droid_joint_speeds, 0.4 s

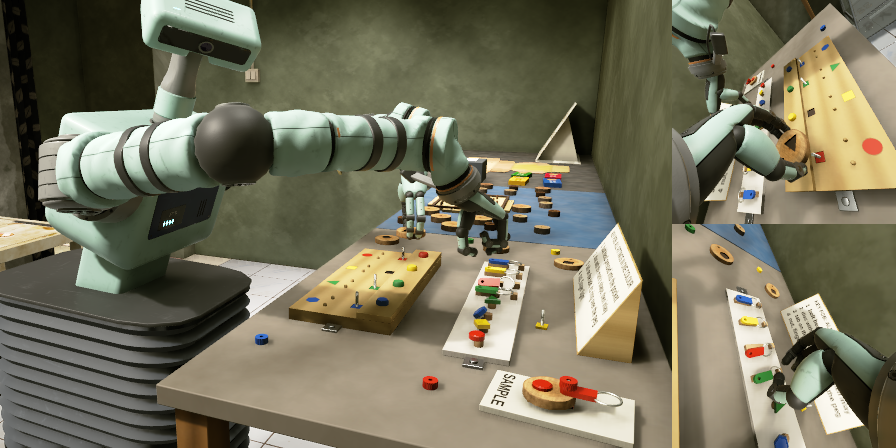R joints 117 42 -84 76 104 -60 42, 679 13 870, 0 1 -100, 78 62 1, 7, tips 14 25 90, 15 53 91, 5 37 62. L joints 94 75 -58 114 118 -70 17, 538 127 876, 0 0 -100, -45 89 0, 46, tips 13 -11 104, 20 -69 106, 5 -70 105. Torso joints 91. Base. Camera 776 -846 1118, -35 91 -23, 93 37 1

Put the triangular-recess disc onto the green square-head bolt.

[0.04, -0.20, -0.24, -0.69, -0.15, -0.20, 0.76, 0.91, 0.000, 0.000, 0.000, 0.000, 0.000, 0.000, 0.000, 0.000, 0.000, 0.17, -0.76, 0.00, -0.44, 0.45, -0.40, -0.73, 0.61, 0.000, 0.000, 0.000, 0.000, 0.000, 0.000, 0.000, 0.000, 0.000, 0.000, 0.000, 0.000, 0.000]
